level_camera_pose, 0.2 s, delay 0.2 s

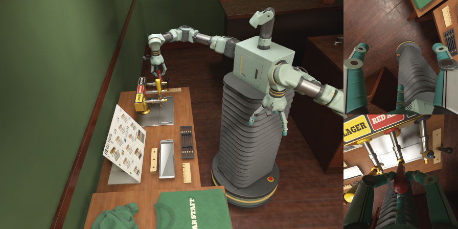R -162 875 1469, -1 100 1, 72 0 69, 24, tips 0 -20 146, 18 10 146, -17 10 146. L 370 753 797, 0 100 0, -100 0 4, 142, tips 0 82 147, 71 -41 147, -71 -41 147. Base. Camera 1204, -5 65 76, 100 8 0
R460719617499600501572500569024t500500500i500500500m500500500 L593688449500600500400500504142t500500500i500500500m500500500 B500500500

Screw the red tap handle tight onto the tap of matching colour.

R459719617499600501596501472009t500512495i484493492m516490492
